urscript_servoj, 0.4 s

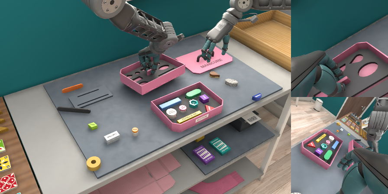R joints -28 25 -56 124 11 -58 -38, 70 48 898, 0 0 -100, -2 100 0, 73, tips 15 3 124, 24 91 126, 6 91 125, -10 40 66. L joints -10 69 -69 124 -26 -59 108, 191 283 836, -8 -2 -100, -98 -18 8, 3, tips 15 -38 124, 23 -55 126, 6 -56 125, -10 -43 56. Torso joints 533. Base. Camera -688 843 1560, 66 -40 -64, -52 -86 0
servoj([-0.4805, 0.4349, -0.9848, 2.1697, 0.2002, -1.0166, -0.6621]) # right
rq_move(60) # right
set_thumb([0.015, 0.003, 0.124]) # right
set_index([0.024, 0.091, 0.126]) # right
set_middle([0.006, 0.091, 0.125]) # right
set_ring([-0.010, 0.040, 0.066]) # right
servoj([-0.1764, 1.2091, -1.1963, 2.1584, -0.4609, -1.0276, 1.8771]) # left
rq_move(247) # left
set_thumb([0.015, -0.038, 0.124]) # left
set_index([0.023, -0.055, 0.126]) # left
set_middle([0.006, -0.056, 0.125]) # left
set_ring([-0.010, -0.043, 0.056]) # left
set_torso([0.533])
set_base([0.000, 0.000, 0.0000])

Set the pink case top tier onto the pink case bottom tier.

servoj([-0.4239, 0.4974, -0.9299, 2.1630, 0.3283, -0.9961, -0.6969]) # right
set_ring([-0.010, 0.041, 0.066]) # right
servoj([-0.0425, 1.3685, -1.2217, 2.2792, -0.0936, -0.8249, 1.3813]) # left
rq_move(255) # left
set_thumb([0.017, -0.057, 0.117]) # left
set_index([0.021, -0.044, 0.121]) # left
set_middle([0.005, -0.048, 0.120]) # left
